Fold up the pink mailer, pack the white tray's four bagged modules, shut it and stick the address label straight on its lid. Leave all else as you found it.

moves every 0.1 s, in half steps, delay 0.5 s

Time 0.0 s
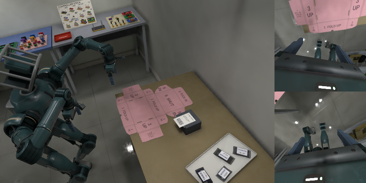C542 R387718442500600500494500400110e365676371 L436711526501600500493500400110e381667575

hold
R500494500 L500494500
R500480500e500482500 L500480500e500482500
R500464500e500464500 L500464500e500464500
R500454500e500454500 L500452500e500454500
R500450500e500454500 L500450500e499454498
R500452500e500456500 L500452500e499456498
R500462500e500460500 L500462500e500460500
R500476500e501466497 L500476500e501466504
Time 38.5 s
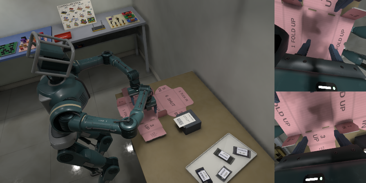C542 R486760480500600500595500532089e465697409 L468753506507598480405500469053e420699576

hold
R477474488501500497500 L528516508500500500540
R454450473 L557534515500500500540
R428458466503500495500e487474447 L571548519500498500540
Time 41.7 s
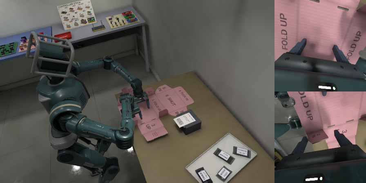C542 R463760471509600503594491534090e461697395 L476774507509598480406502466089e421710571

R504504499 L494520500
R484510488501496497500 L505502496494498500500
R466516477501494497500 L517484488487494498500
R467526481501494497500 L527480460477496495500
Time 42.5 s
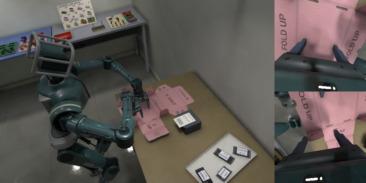C542 R462759470509600503593490536089e460696394 L478773507510597476407501464089e420710572

R521508508 L499530498
R522496510 L496530501
R517488507
R519478507 L496530501
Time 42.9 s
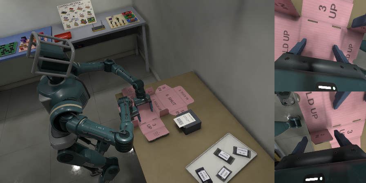C542 R460767469510599504592490537089e460700393 L482773497514592464407500463089e421714568

R523474507
R528472510
R531470511
R536472514
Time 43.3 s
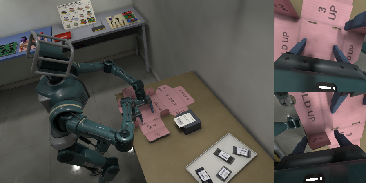C542 R463768470509600503592490537090e460701394 L483774496517591462407501463089e421715568

R533476512
R536478514e507482515
R538482515
R543486516
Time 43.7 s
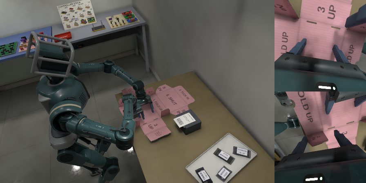C542 R467762472510599503592490537089e461699395 L484774496517591462407502462089e421716568

R543490516
R545496515501500502500
R545504517499500504500
R545514517495500512500
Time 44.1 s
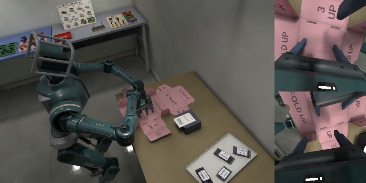C542 R474757474510599503592490537089e462696398 L484774496517591462407502462089e421716568

R543520518493500517500
R531522513495500512500
R517518507 L492526501
R509510501 L492508501e501494502
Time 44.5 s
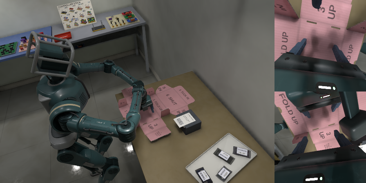C542 R483755478509600503592491537089e464694402 L484774496517591462407502462089e421716568

L492484501e504482505
L494462502
L496440501500500500460
L489424497500500500460
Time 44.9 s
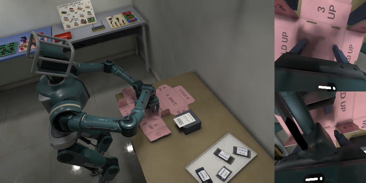C542 R490759481500600500593501537089e465696411 L484774496517591462407502462089e421716568

R500502500 L476414491500500500460
L448430481501500502465
L424458472e492478521
L424488472e491492518
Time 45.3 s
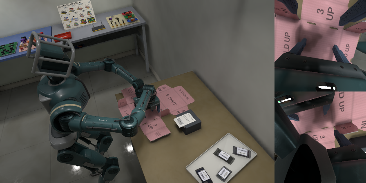C542 R491760481500600500593500537089e465697411 L482767496516591462407500463088e421711569

L441506479e493500511
L467510488
L488506495
hold
